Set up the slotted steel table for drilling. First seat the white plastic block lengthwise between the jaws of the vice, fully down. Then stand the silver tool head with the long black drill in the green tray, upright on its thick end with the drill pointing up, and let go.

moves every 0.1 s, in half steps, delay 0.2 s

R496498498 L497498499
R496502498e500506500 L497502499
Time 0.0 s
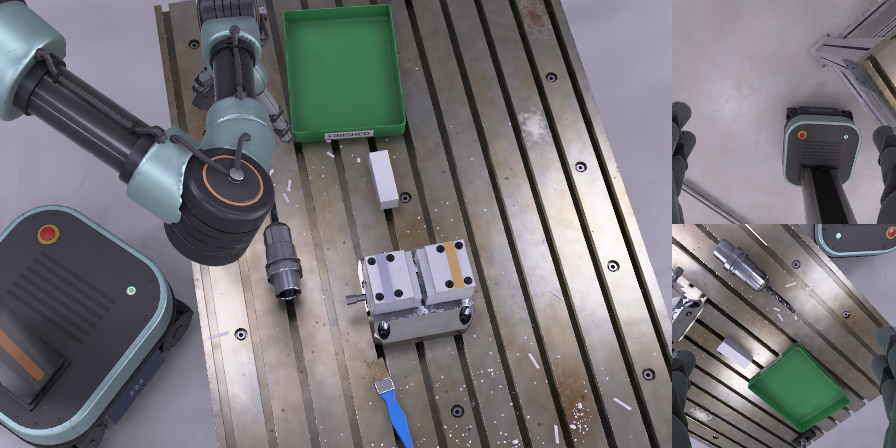C566 R470817433500600500418500557126t500425646i512574647m488574647e471736356 L376837566500600500582500443126t500575645i512426647m488426647e331790501

R498510497e500514500 L497512499e501512502
R499524498e500528500 L497526499e501526502
R497536499e496548498 L497538499e501538502
R497548499e485578495 L497548499e500544500
R497554499e476596491 L497556499e500544500
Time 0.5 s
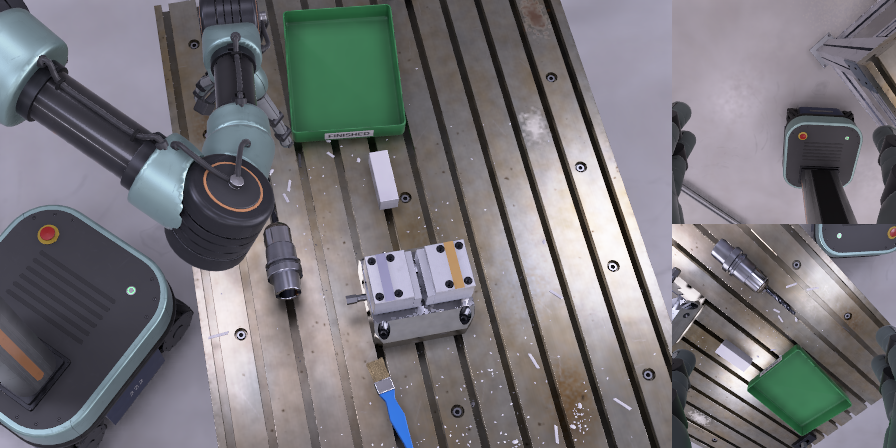C566 R470821433499600500418500557126t500425646i512574647m488574647e471739356 L376842566500600500582500443126t500575645i512426647m488426647e331792501

R497546499e486572497 L499548498e500542500
R498540497e497546499 L497540499e501542502
R498538497e500540500 L497538499e501540502
R497538499e497546499 L497540499e501540502
R497538499e498546501 L497540499e501540502
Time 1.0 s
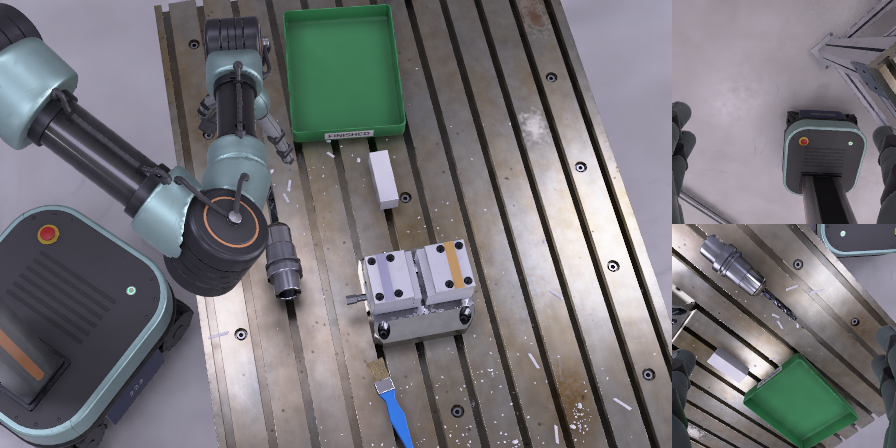C566 R470834433499600500418500557126t500425646i512574647m488574647e468757355 L376855566500600500582500443126t500575645i512426647m488426647e331804501

R497538499e501540502 L497538499e501542502
R496540498e500544500 L497540499e501542502
R496538498e501540502 L499540498e501542502
R497540499e500544500 L499542498e501542502
R499536498e508528502 L497536499e501542502
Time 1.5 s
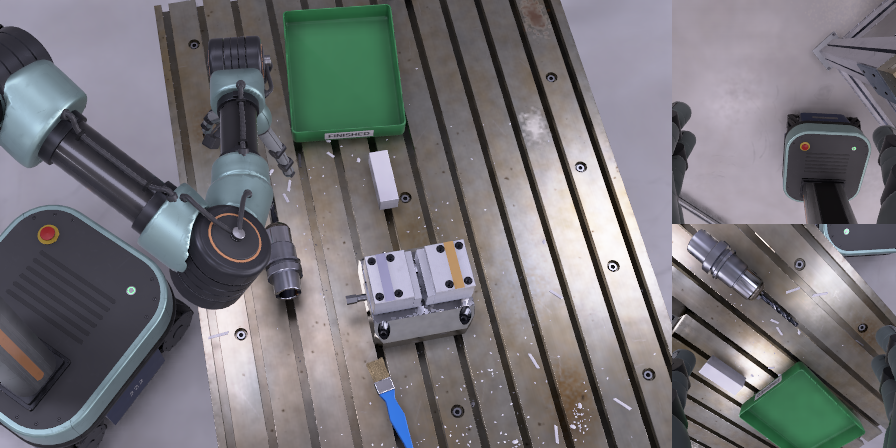C566 R470847433499600500418500557126t500425646i512574647m488574647e468770355 L376867566500600500582500443126t500575645i512426647m488426647e331818501

R499524498e521494508 L497526499e502538503
R497510499e517486509 L498512501e502522503
Re504496502
hold
hold
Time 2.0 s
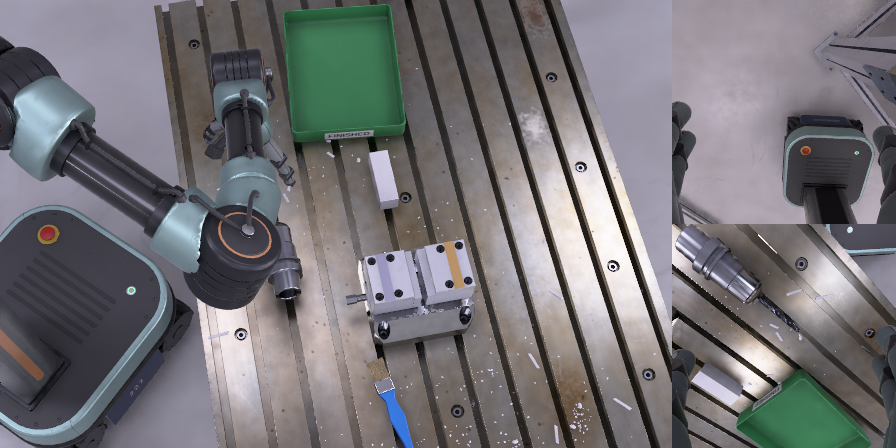C566 R470853433500600500418500557126t500425646i512574647m488574647e471772356 L376873566500600500582500443126t500575645i512426647m488426647e331826501

hold
R504516500506514499500t500501500i500499500m500499500
R514534503512530497500t500510500i500490500m500490500
R521550504520542498500t500512500i500488500m500488500
R522556505524548497500t500511500i500489500m500489500
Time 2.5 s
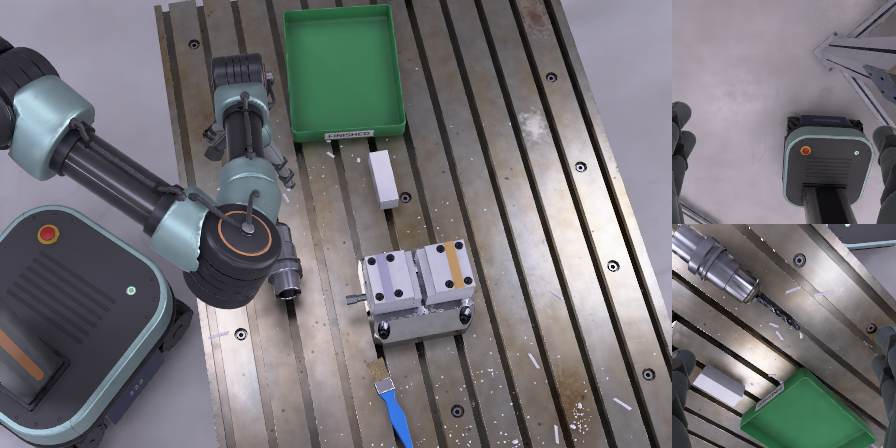C566 R471856433501600504424498565126t500428646i512571647m488571647e471771356 L376873566500600500582500443126t500575645i512426647m488426647e331825501

R524558502527550498500t500508499i500490499m500490499
R525554499529550501500t500507500i500489500m500489500
R527548495530548503500t500506500i500489500m500489500
R528546492532548506500t500506500i500488500m500488500
R529540487533546508500t500507500i500489500m500489500
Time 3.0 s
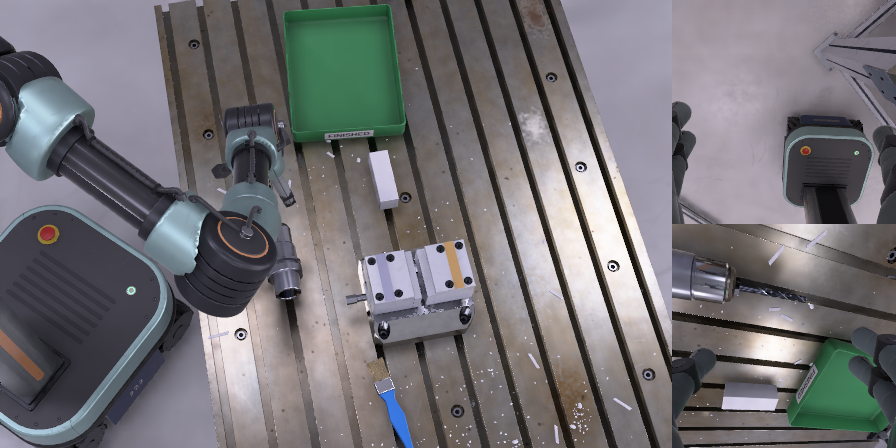C566 R478870434506597524456481588096t500442646i512554647m488554647e470770354 L376873566500600500582500443126t500575645i512426647m488426647e331825501

R529536482535546512500t500507500i500489500m500489500
R527530479537544515500t500508500i500488500m500488500
R527522475538542517500t500509500i500488500m500488500
R528514469539542518500t500509500i500488500m500488500
R526508466540540520500t500509500i500488500m500488500
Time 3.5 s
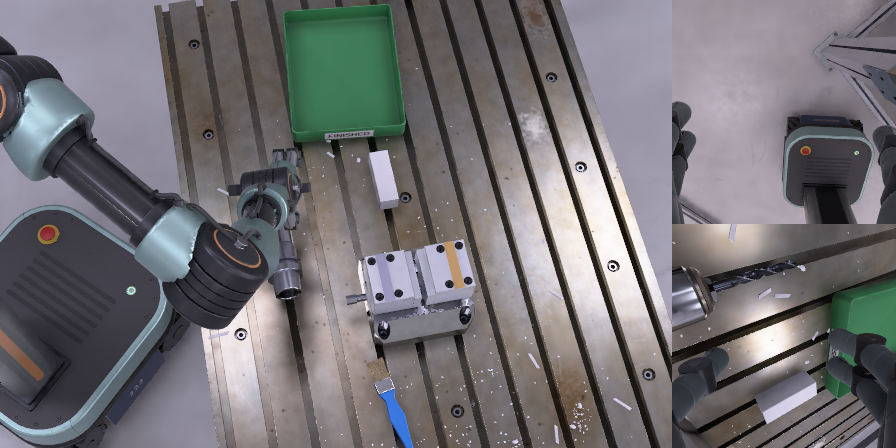C566 R486880431512586549498451587069t500451646i512538647m488538647e467771350 L376873566500600500582500443126t500575645i512426647m488426647e331825501

R526502461540538520500t500510500i500488500m500488500
R526498454537538520500t500512500i500487500m500487500
R525494448537538522500t500512500i500494500m500494500
R523492444538538524500t500513500i500494500m500494500
R517492439539536526500t500513500
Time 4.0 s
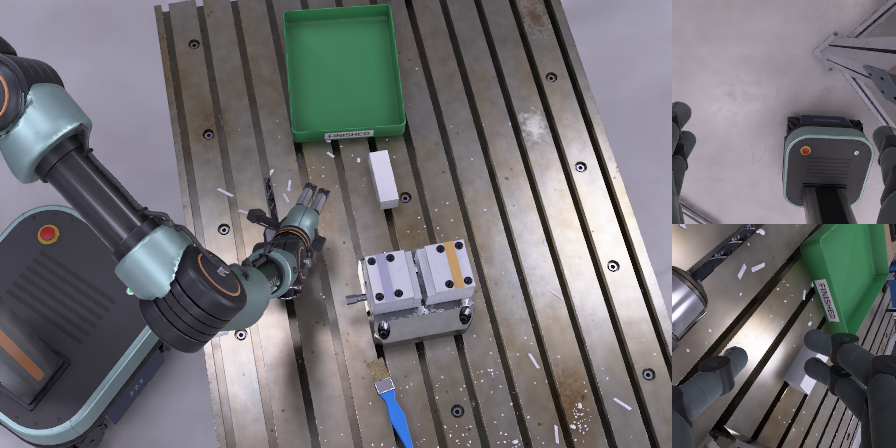C566 R495881419521565573541427554034t500468646i512520647m488520647e459775343 L376873566500600500582500443126t500575645i512426647m488426647e331825501

R513492432537536527500t500503499i500496499m500496499
R510496427535536528500t500512495i500489496m500489496
R507500423535536528500t500503499i500498499m500498499
R506508417536538529500t500512497i500493498m500493498
R508516416534538529500t500515494i500490496m500490496
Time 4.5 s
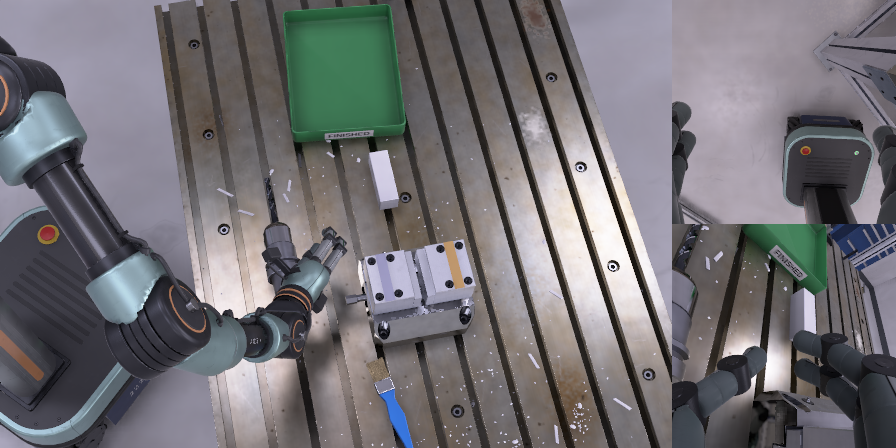C566 R499880401533546583571430510011t500483643i512511645m488511645e447783337 L376873566500600500582500443126t500575645i512426647m488426647e331825501

R512526418529538529500t500497501i500503501m500503501
R519532423526540531500t500494503i500507502m500507502
R527534437523540531500
R532534455518536526500i500505502m500505502
R522532487511524519500t500499501
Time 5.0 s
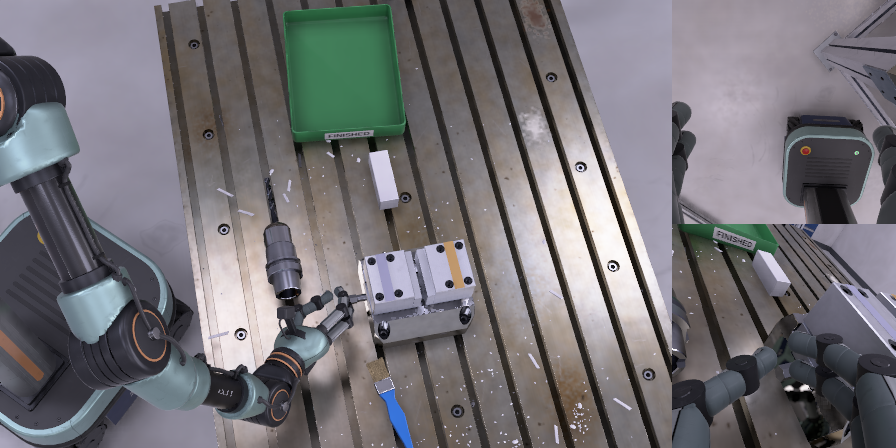C566 R503886382549536580583452471011t500485644i512513645m488513645e436795337 L376873566500600500582500443126t500575645i512426647m488426647e331825501

R511528514506514510500
R503518517
hold
hold
hold
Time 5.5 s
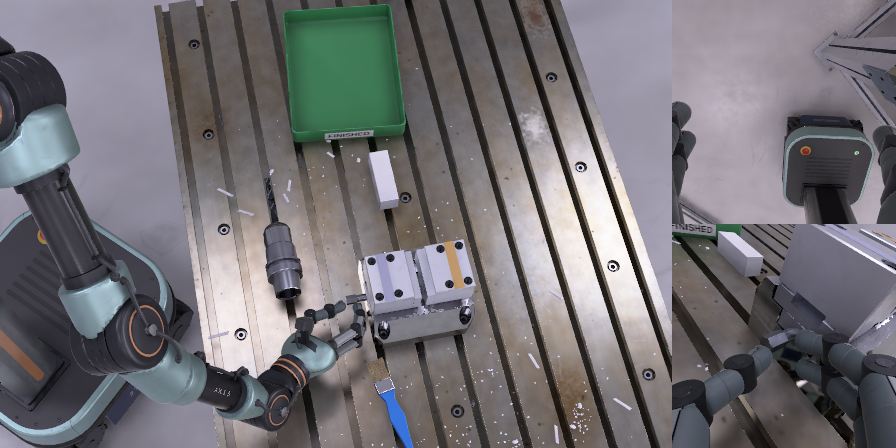C566 R508894380557536574582466454016t500483645i512516647m488516647e433805344 L376873566500600500582500443126t500575645i512426647m488426647e331825501

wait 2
R497496499
R497494499
hold
R497496499
hold
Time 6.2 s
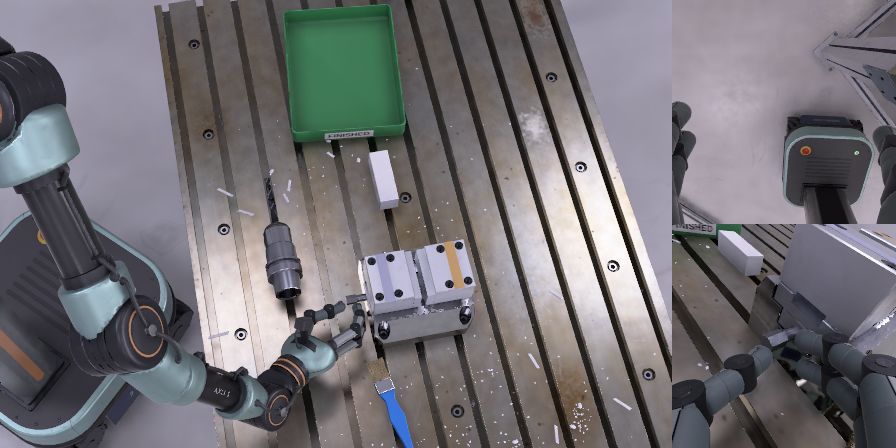C566 R508893380557536574582465454016t500483645i512516647m488516647e433804343 L376873566500600500582500443126t500575645i512426647m488426647e331825501

hold
R489500513
R482504525
R484506524
R491506520
R495504515
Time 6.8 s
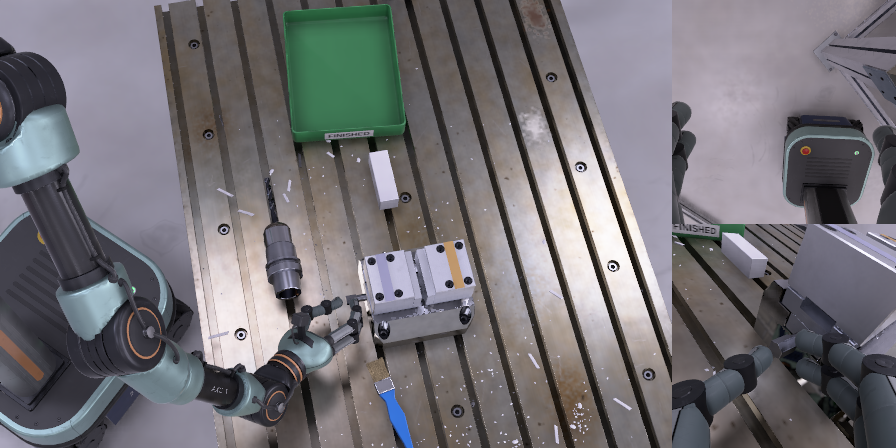C566 R506894383557536574582465454016t500483645i512516647m488516647e432804343 L376873566500600500582500443126t500575645i512426647m488426647e331825501

R497504514
R498502513
R499500510m500497499
Rm500496499
Ri500498500
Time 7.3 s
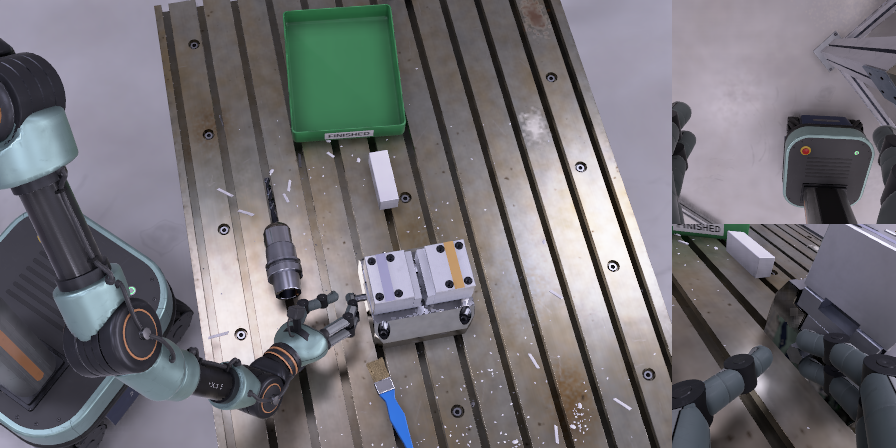C566 R505895385557536574581465454018t500483645i512517647m488518647e431806343 L376873566500600500582500443126t500575645i512426647m488426647e331825501

Rm500495499
hold
Ri500497500m500494499
R498500513493500500500
R499502514484500496500m500493498
R498502513474498495500
R500500512469498495500i500496499m500492498
R501500509465498496500i500495499
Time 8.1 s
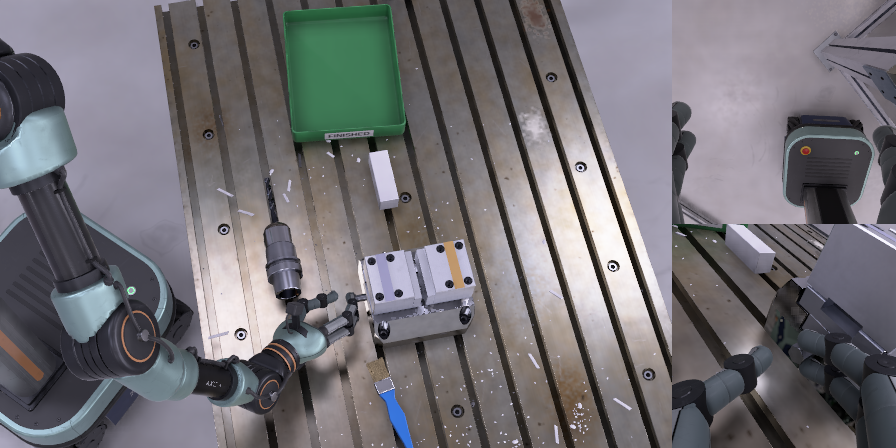C566 R505896386559539571580461455018t500483645i512518647m488519647e431804342 L376873566500600500582500443126t500575645i512426647m488426647e331825501

R501502509464498494500m500491498
R499502510466496495500i500495500
R498502508472496496500i500494500m500491498
R500502507476498498500
R500504507477498497500m500490497
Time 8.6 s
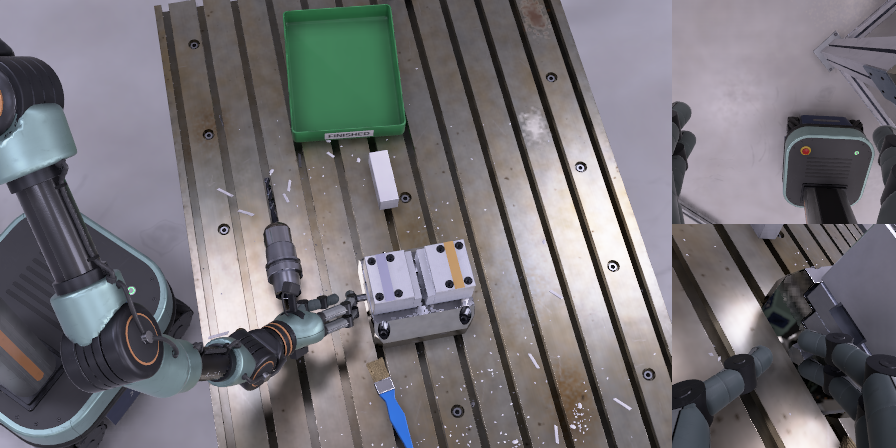C566 R505896386562556555578444470018t500483645i512518647m488518647e435793336 L376873566500600500582500443126t500575645i512426647m488426647e331825501

R500504507478498499500i500493499
R500504507480498498500
R500504507480498498500m500490496
R497504507481498500500
R497504507481496500500m500490496
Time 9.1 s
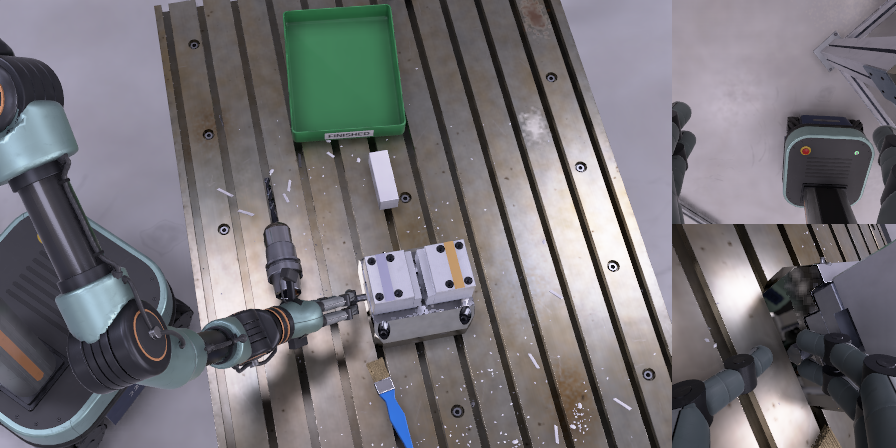C566 R505896386564563544575437481017t500483645i512517647m488517647e438789335 L376873566500600500582500443126t500575645i512426647m488426647e331825501

R499504505480496498500i500493499
R499504505478498499500m500489496
R499504505477498497500
R499504505475498497500
R498506504473498498500
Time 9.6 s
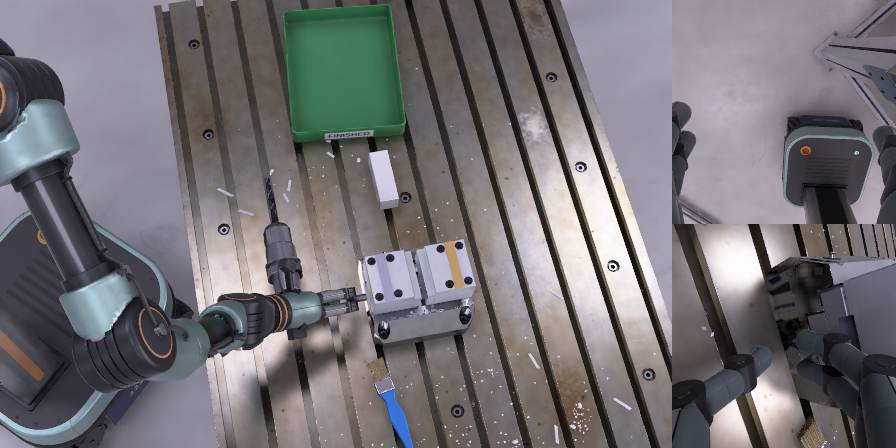C566 R505896386566568533574433492017t500483645i512516646m488517647e439788335 L376873566500600500582500443126t500575645i512426647m488426647e331825501

R498506504473498498500
R498504504476498498500
R498502501489498502500m500489496
R497496499505498504500
R497488499
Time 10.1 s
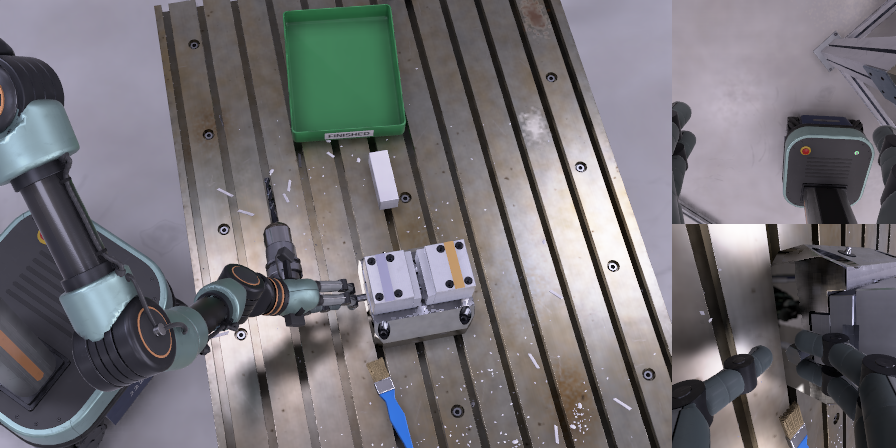C566 R505895386569571516571430508016t500483645i512516646m488516647e439790336 L376873566500600500582500443126t500575645i512426647m488426647e331825501

R496480498
R493474497m500493497
R496474498i500499500m500497499
R498484497i500503501m500505502
Ri500505501m500508503
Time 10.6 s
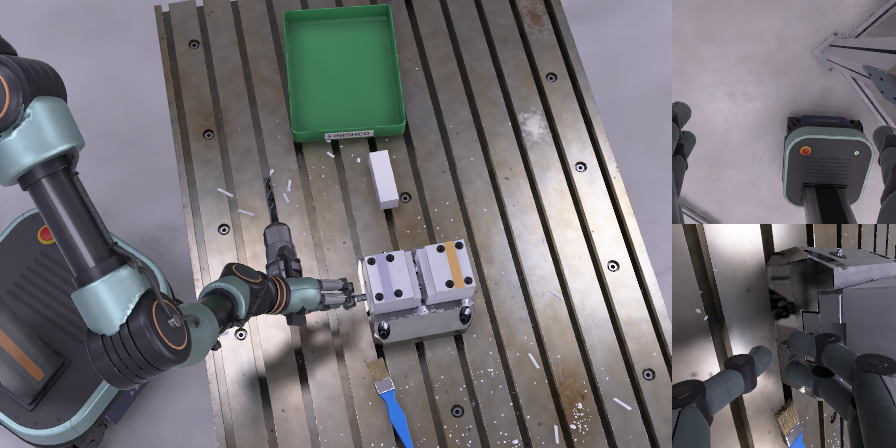C566 R505892385567572519572431507009t500483645i512511646m488507643e444784336 L376873566500600500582500443126t500575645i512426647m488426647e331825501

Rm500508503
Rm500506502
R497494502499500498500i500502500
R491476512498498489500
R486458523498492478500t500496500i500505500m500505500
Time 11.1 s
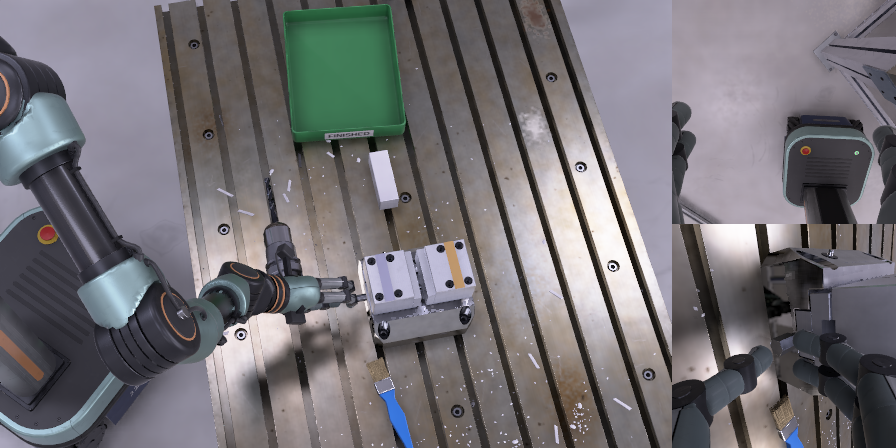C566 R505891385567572519572431507015t500483645i512515647m488514646e447781336 L376873566500600500582500443126t500575645i512426647m488426647e331825501

R484448528499486463500t500488500i500513500m500513500
R486444534504478456500t500480500i500520500m500520500
R501456556513468467500t500482500i500518500m500519500
R519476577518458487500i500512500m500512500
R537502585514458512500
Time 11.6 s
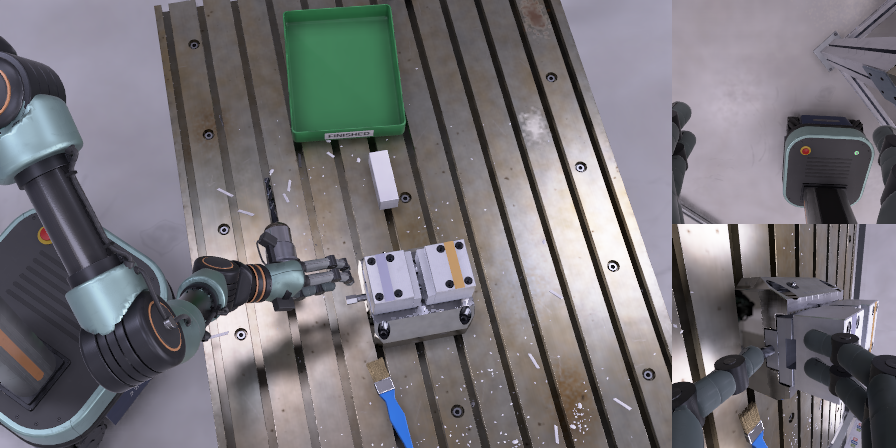C566 R503879393581552529550414514043t500469646i512529647m488529647e440783334 L376873566500600500582500443126t500575645i512426647m488426647e331825501

R545520578509462534500
R547526567502470546500m500501500
R545522555494478548500
R529508541495484538500
R511500522497492523500
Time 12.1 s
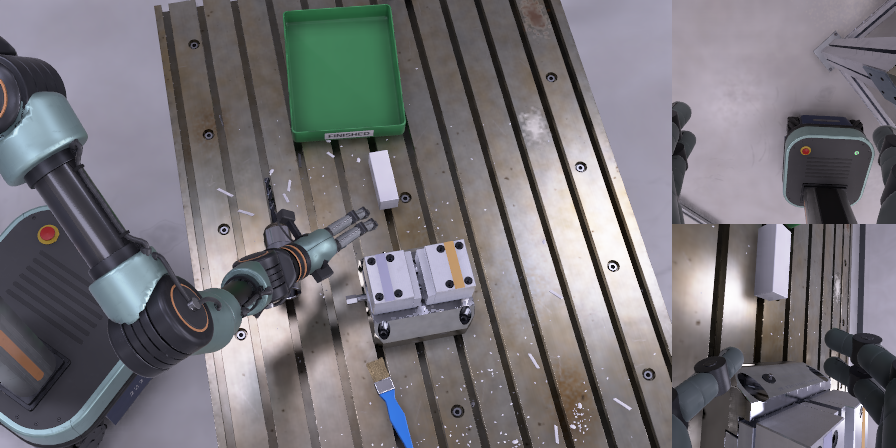C566 R512882412557560556559422522059t500461645i512537647m488537647e452783340 L376873566500600500582500443126t500575645i512426647m488426647e331825501

R507500508495498515500
R510502501495500510500
R509500504493500509500
R504498511495498510500
R504496514497498511500
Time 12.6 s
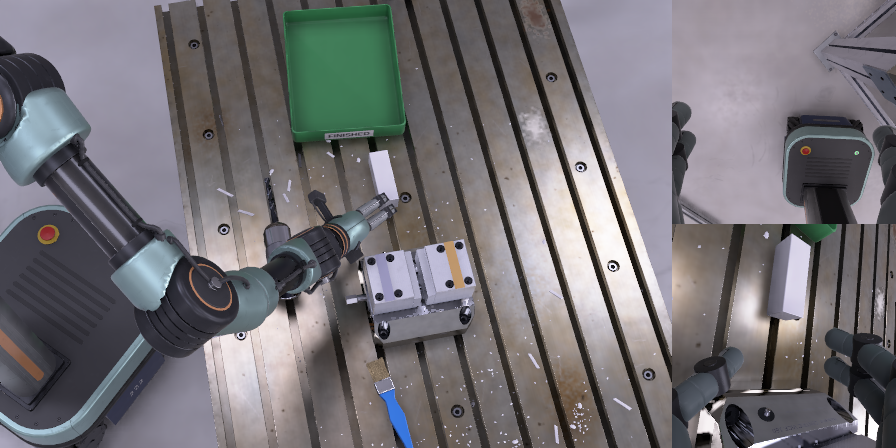C566 R517884418538574556573439530059t500461645i512537647m488538647e458783346 L376873566500600500582500443126t500575645i512426647m488426647e331825501

R506498513497498511500
R506498513497498514500
R510498524489498521500
R514496536482500527500
R519498540474506527500
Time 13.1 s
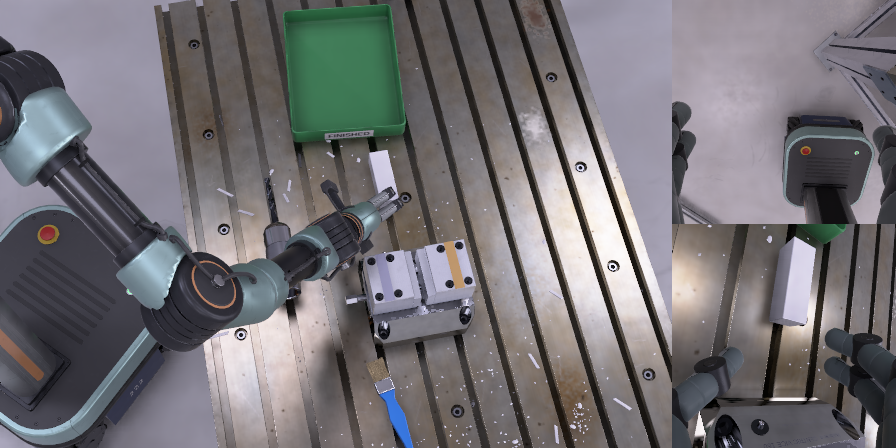C566 R519884422529579554579448533059t500461645i512537647m488538647e459786348 L376873566500600500582500443126t500575645i512426647m488426647e331825501

R521500539469512523500
R518500538465516516500
R515498540462516514500
R511494542458518511500
R508492544455522511500
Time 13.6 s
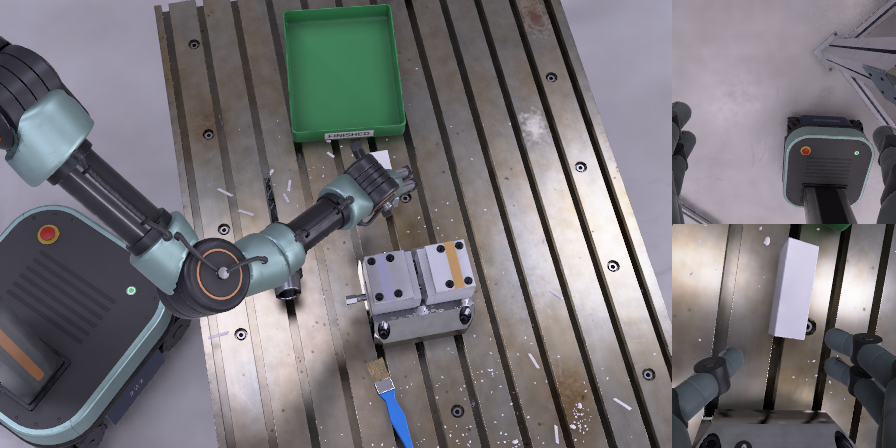C566 R524885431513593533590474536059t500461645i512537647m488538647e459803363 L376873566500600500582500443126t500575645i512426647m488426647e331825501

R505492544453524507500
R502494546451524504500
R497504542455518503500
R491514536463512501500
R491530520478506499500
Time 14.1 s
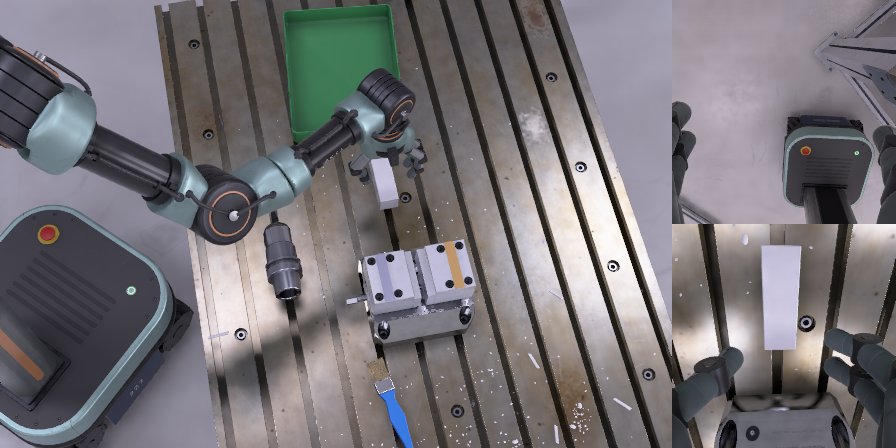C566 R527885442507599492597495523059t500461645i512537647m488538647e460815398 L376873566500600500582500443126t500575645i512426647m488426647e331825501

R494540506
R497528495
R498510497
R497500499500500500500
R497498499
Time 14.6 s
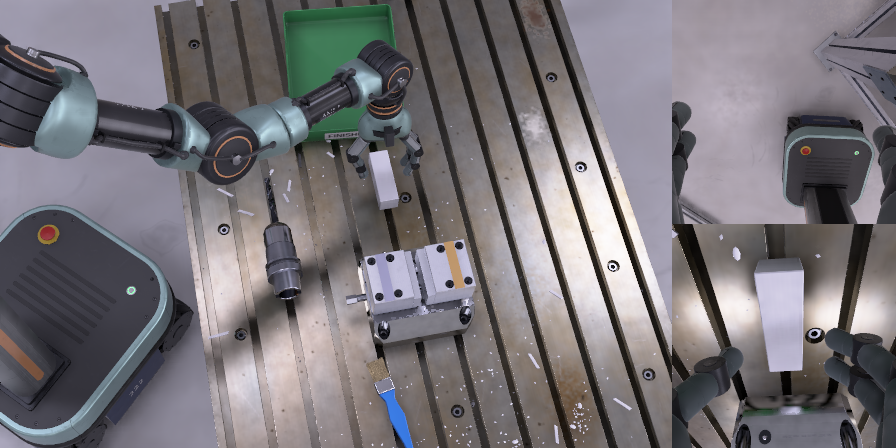C566 R525892446505597475598500518059t500461645i512537647m488538647e460814417 L376873566500600500582500443126t500575645i512426647m488426647e331825501

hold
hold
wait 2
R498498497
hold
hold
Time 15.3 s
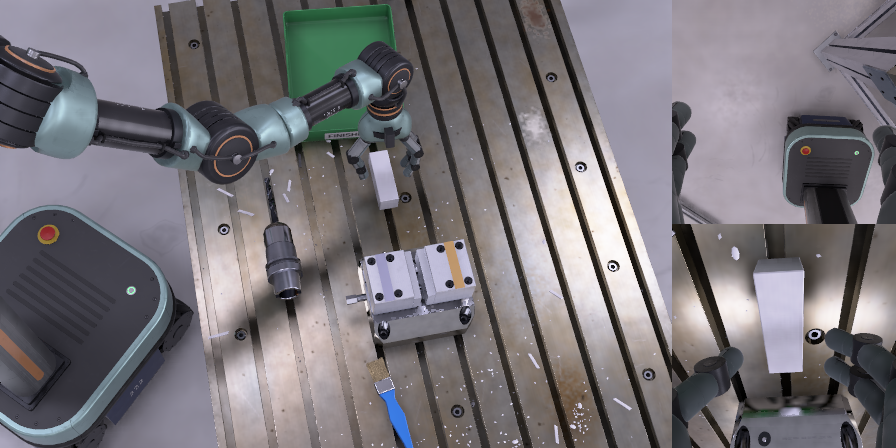C566 R526892446504597475598500518059t500461645i512537647m488538647e460813417 L376873566500600500582500443126t500575645i512426647m488426647e331825501

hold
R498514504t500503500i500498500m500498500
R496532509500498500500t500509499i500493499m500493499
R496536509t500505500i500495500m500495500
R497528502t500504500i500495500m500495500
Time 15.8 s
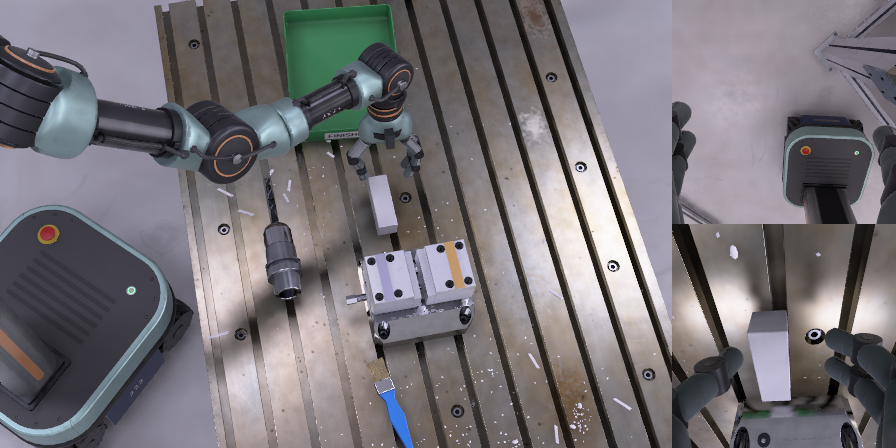C566 R526894446504597475598500518059t500462646i512537647m488538647e460813418 L376873566500600500582500443126t500575645i512426647m488426647e331825501

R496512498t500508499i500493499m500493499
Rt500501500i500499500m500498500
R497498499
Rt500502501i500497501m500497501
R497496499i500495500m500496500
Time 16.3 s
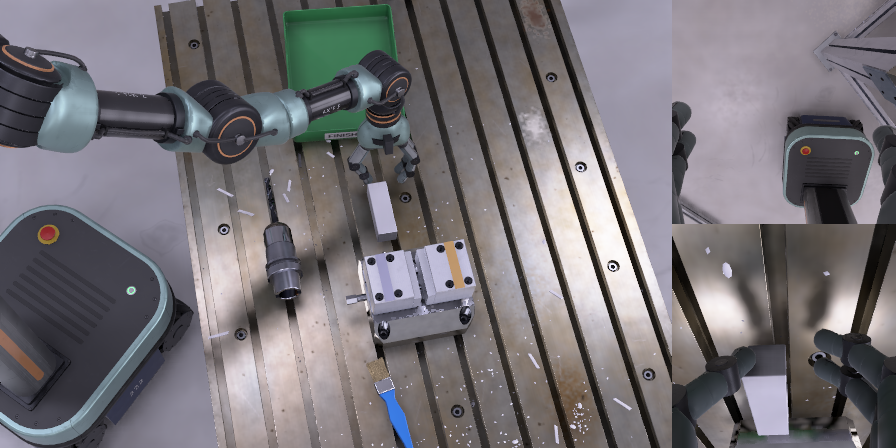C566 R525900447504597475598500518040t500471645i512529646m488529646e461810423 L376873566500600500582500443126t500575645i512426647m488426647e331825501

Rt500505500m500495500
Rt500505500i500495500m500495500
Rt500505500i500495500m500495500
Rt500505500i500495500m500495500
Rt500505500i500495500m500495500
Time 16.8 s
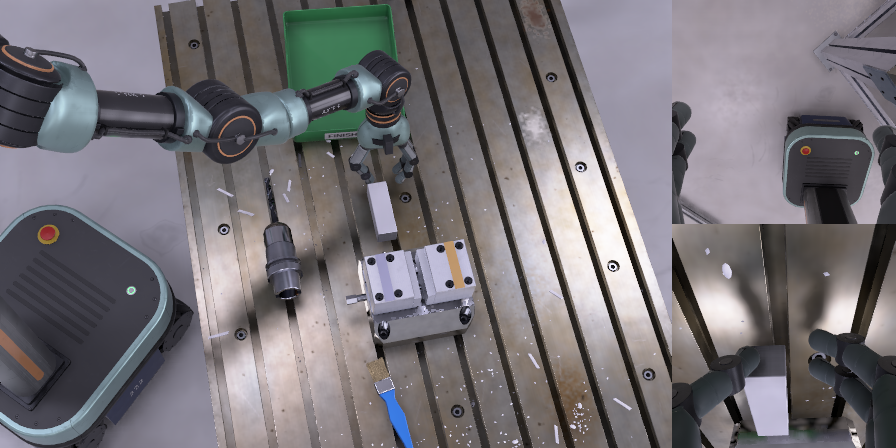C566 R525900447505597475598500518034t500474646i512525647m488525646e461810424 L376873566500600500582500443126t500575645i512426647m488426647e331825501

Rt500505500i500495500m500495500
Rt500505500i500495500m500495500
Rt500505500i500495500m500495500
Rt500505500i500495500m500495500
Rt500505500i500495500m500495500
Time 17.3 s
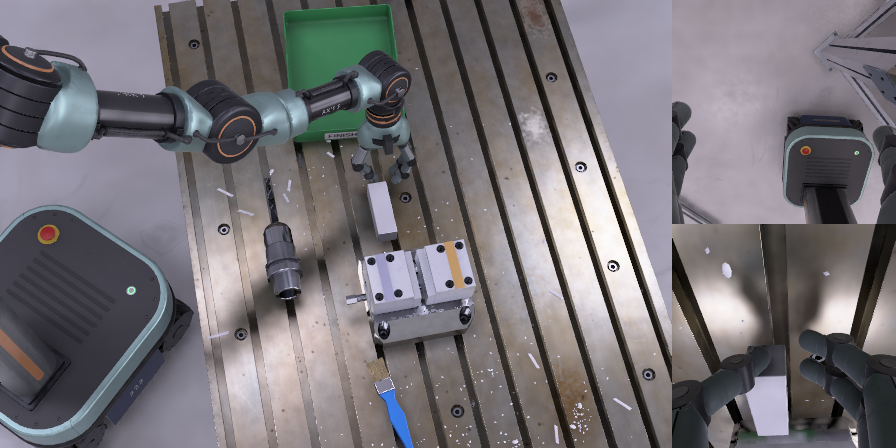C566 R525900447505597475598500518018t500482646i512517647m488517647e461810424 L376873566500600500582500443126t500575645i512426647m488426647e331825501

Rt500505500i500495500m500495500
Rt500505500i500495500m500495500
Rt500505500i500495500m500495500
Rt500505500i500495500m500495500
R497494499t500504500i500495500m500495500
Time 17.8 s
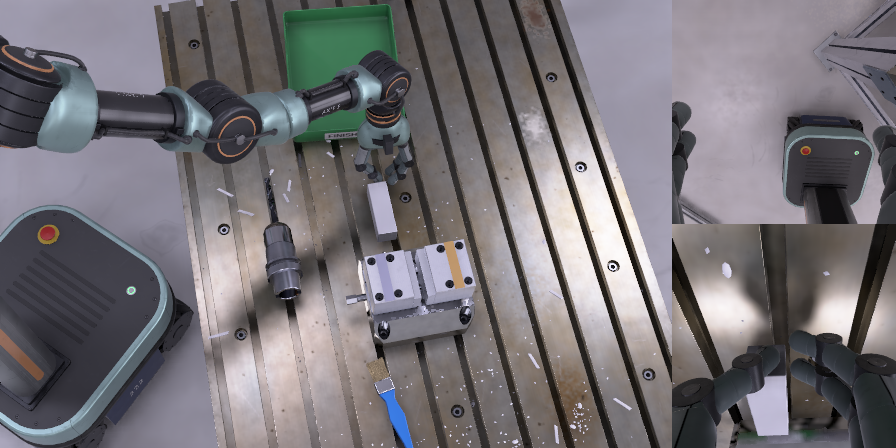C566 R525900447505597475598500518005t500489646i512511647m488511647e461810424 L376873566500600500582500443126t500575645i512426647m488426647e331825501

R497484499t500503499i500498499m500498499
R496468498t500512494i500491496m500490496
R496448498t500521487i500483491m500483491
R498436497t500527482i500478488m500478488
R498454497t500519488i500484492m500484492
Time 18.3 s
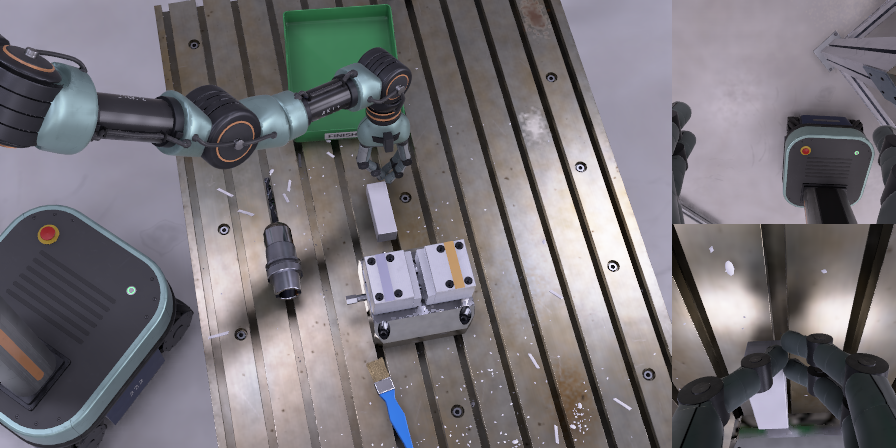C566 R525897448505597475598500519000t500495645i512505646m488506646e460812421 L376873566500600500582500443126t500575645i512426647m488426647e331825501

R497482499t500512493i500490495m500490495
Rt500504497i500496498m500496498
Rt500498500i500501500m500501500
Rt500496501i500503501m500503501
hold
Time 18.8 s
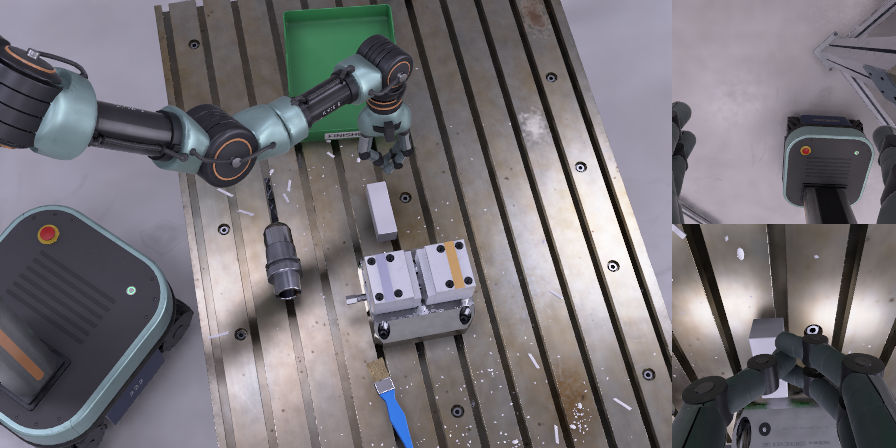C566 R525889447505597475598500518000t500499643i512503645m488503645e460814416 L376873566500600500582500443126t500575645i512426647m488426647e331825501

R498498492t500495501i500505501m500505501
R498502480t500482503i500517503m500517503
R497504472t500471503i500524502m500524502
R495504468t500469501i500530500m500530500
R493504469m500521499
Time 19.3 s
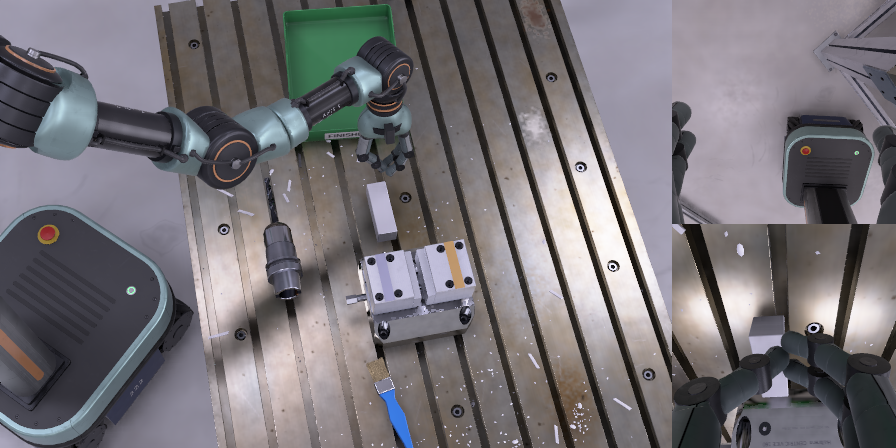C566 R525889445505597475598500518008t500488645i512513647m488513647e460815413 L376873566500600500582500443126t500575645i512426647m488426647e331825501

R495504468i500513499
R496506470t500496500
R496506470i500501500
R496504470
R496504470t500501500m500499500
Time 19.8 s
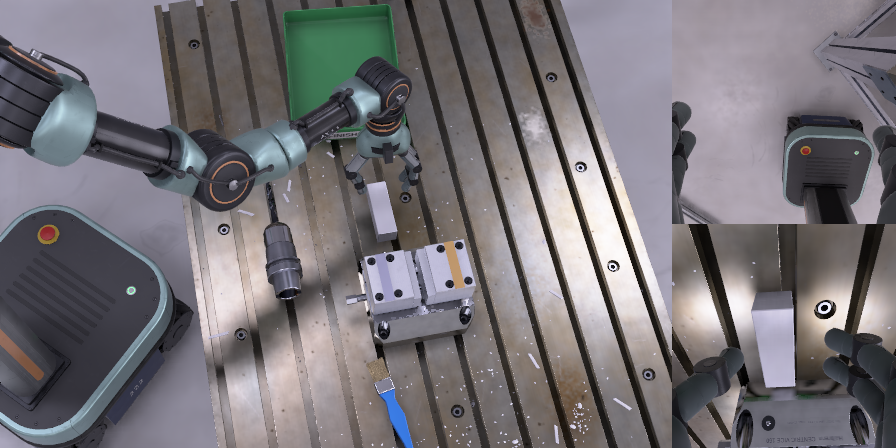C566 R525891438505597475598500518058t500462645i512537647m488537647e459816407 L376873566500600500582500443126t500575645i512426647m488426647e331825501

R496502477499498498500t500499500i500501500m500501500
R497500488
R498498497500500500500t500499500
hold
hold
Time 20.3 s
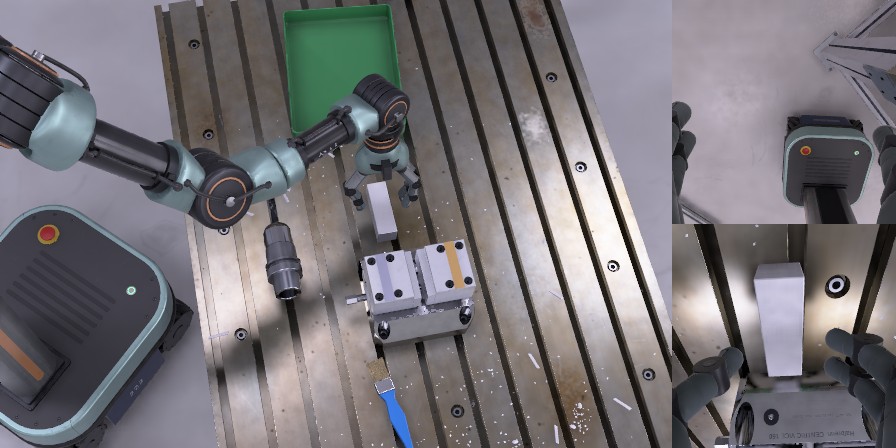C566 R524893431505596474598500519060t500461645i512538647m488538647e458817401 L376873566500600500582500443126t500575645i512426647m488426647e331825501

hold
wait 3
R497498502
hold
hold
hold
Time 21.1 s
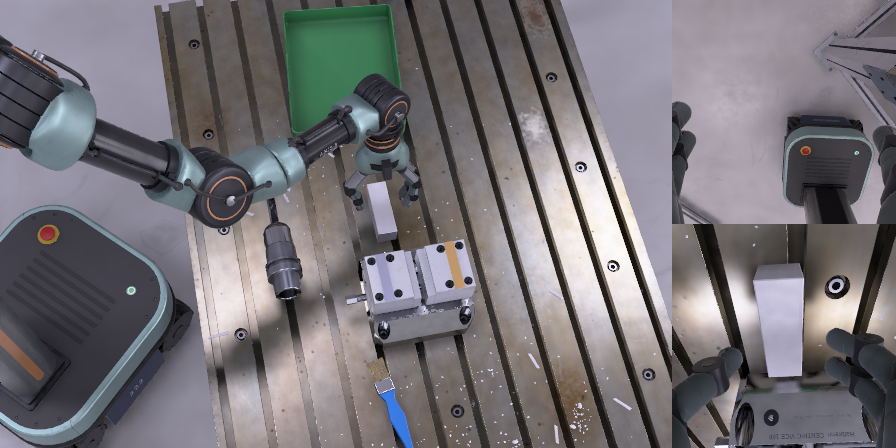C566 R524893432505597474598500519060t500461645i512538647m488538647e458817401 L376873566500600500582500443126t500575645i512426647m488426647e331825501

R498514497t500503500i500498500m500498500
R498530497t500510499i500493499m500493499
R496534498t500505500i500495500m500495500
R497526499t500505500i500495500m500495500
R498514501t500506500i500495500m500495500
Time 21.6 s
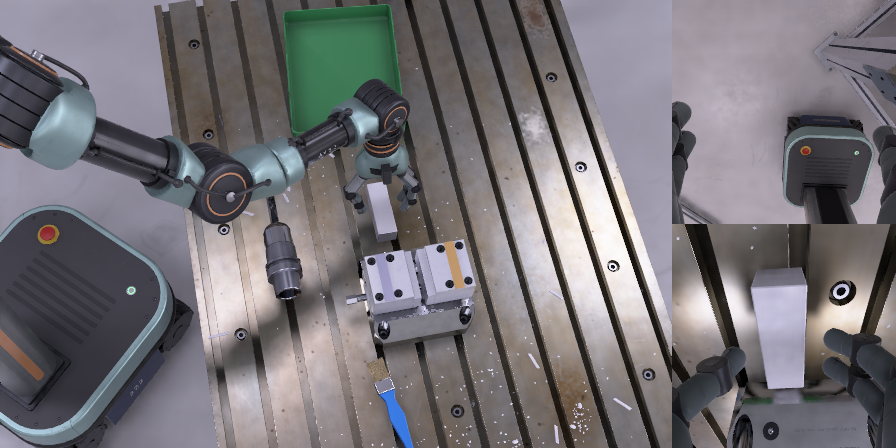C566 R524897431505597474598500519052t500466645i512535646m488535646e458817403 L376873566500600500582500443126t500575645i512426647m488426647e331825501

Rt500515497i500489498m500488498
Rt500503500i500497500m500497500
Rt500501501i500498501m500498501
Rt500496502i500497501m500497501
Rt500498501
